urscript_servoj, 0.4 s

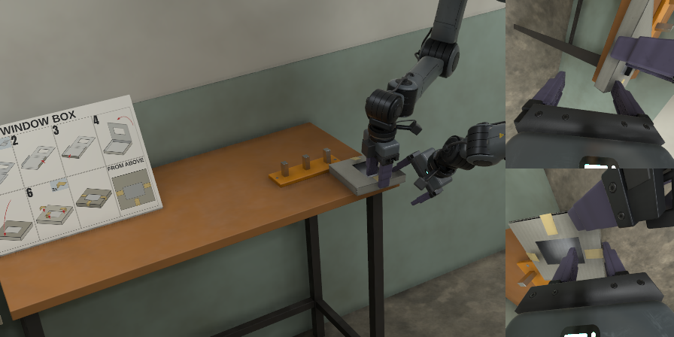R joints 7 7 -30 91 9 -100 27, 428 -143 827, -2 -17 -98, 12 98 -17, 47. L joints 37 23 -89 84 -18 -10 -53, 363 -105 798, 13 -74 -66, 11 -65 75, 87. Torso joints 523. Base. Camera 1454 1162 1709, -41 -79 -45, -86 50 -9
servoj([0.1285, 0.1228, -0.5193, 1.5960, 0.1507, -1.7523, 0.4719]) # right
rq_move(129) # right
servoj([0.6396, 0.3980, -1.5564, 1.4741, -0.3166, -0.1827, -0.9196]) # left
rq_move(20) # left
set_torso([0.523])
set_base([0.000, 0.000, 0.0000])

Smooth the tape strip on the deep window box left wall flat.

servoj([0.1362, 0.1192, -0.5339, 1.5892, 0.1533, -1.7543, 0.4830]) # right
servoj([0.6400, 0.3959, -1.5588, 1.4713, -0.3237, -0.1922, -0.9158]) # left
rq_move(22) # left
set_base([0.000, 0.000, -0.0002])
